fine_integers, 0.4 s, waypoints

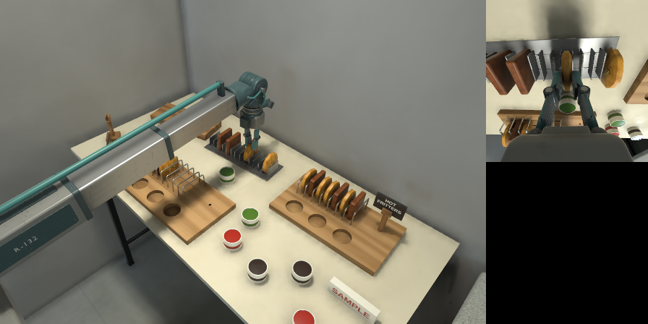R 958 13 864, 0 0 -100, 10 -100 0, 17. Base. Camera 224 -673 1636, 54 54 -65, 70 -71 0
95786,1303,86373,31373,1571,21,1674,0,0,0

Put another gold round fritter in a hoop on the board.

93440,2230,92324,31444,1437,-60,1631,-20,1,0
